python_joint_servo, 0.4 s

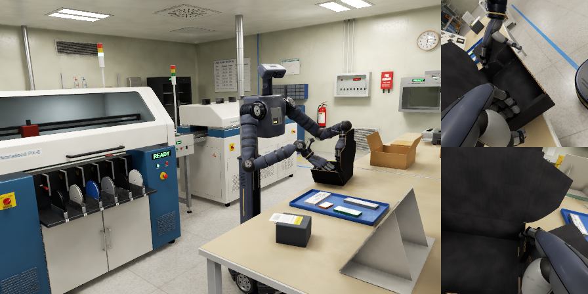R joints 9 21 -27 118 13 -69 52, 493 -83 906, 10 43 -90, 99 -13 5, 96, tips 15 -29 113, 21 122 114, 3 123 115, -13 123 111, -29 119 91. L joints 36 35 -35 102 71 -86 -42, 482 150 942, 0 9 -100, -13 99 9, 28, tips 15 -24 124, 21 -67 125, 4 -67 124, -12 -69 122, -28 -72 109. Torso joints 762. Base. Camera 1244 -1837 1428, -65 73 -19, 75 66 -3
right.servo_j([0.154, 0.362, -0.477, 2.058, 0.229, -1.210, 0.906])
right.gripper.move(0.096)
right.move_thumb(0.015, -0.029, 0.113)
right.move_index(0.021, 0.122, 0.114)
right.move_middle(0.003, 0.123, 0.115)
right.move_ring(-0.013, 0.123, 0.111)
right.move_little(-0.029, 0.119, 0.091)
left.servo_j([0.624, 0.617, -0.605, 1.784, 1.245, -1.509, -0.727])
left.gripper.move(0.028)
left.move_thumb(0.015, -0.024, 0.124)
left.move_index(0.021, -0.067, 0.125)
left.move_middle(0.004, -0.067, 0.124)
left.move_ring(-0.012, -0.069, 0.122)
left.move_little(-0.028, -0.072, 0.109)
torso.move(0.762)
base.move(0.000, 0.000, 0.000)

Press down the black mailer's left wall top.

right.servo_j([0.151, 0.365, -0.476, 2.067, 0.228, -1.208, 0.906])
right.move_index(0.016, 0.124, 0.112)
right.move_middle(0.009, 0.119, 0.116)
right.move_ring(-0.012, 0.123, 0.111)
right.move_little(-0.028, 0.119, 0.090)
left.servo_j([0.639, 0.615, -0.589, 1.810, 1.273, -1.532, -0.681])
left.gripper.move(0.041)
left.move_index(0.021, -0.072, 0.126)
left.move_middle(0.003, -0.083, 0.129)
left.move_ring(-0.012, -0.070, 0.121)
base.move(0.000, 0.000, -0.001)
